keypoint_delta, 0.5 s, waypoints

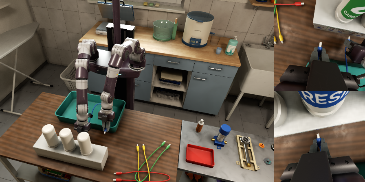R -325 1100 759, -7 95 -30, -97 0 23, 14. L -166 1011 777, -7 95 -30, -98 0 22, 14. Base. Camera 1148, 2 66 75, 100 -3 0

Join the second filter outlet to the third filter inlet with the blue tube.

R498500494484501504512500497 L500500500515500497487500504 B500500500
